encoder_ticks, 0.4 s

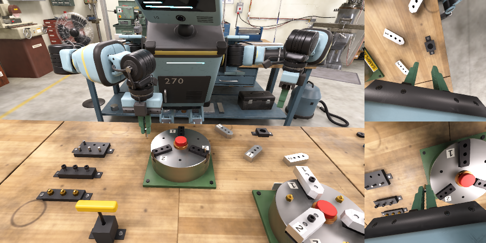R joints 130 33 -91 97 100 -95 68, 517 -147 130, -1 0 -100, 7 100 0, 7. L joints 132 71 -82 120 -76 105 -73, 411 345 171, 0 0 -100, -83 56 0, 34. Torso joints 377. Base. Camera 1016 -58 480, -84 5 -54, 5 100 2
3523,2427,1018,3153,3186,973,2825,7,3549,2854,1113,3410,1184,3241,1221,34,377,0,0,2048

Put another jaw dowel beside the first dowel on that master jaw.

3538,2201,1020,2929,3196,968,2822,0,3548,2854,1113,3411,1183,3240,1221,34,378,0,0,2048
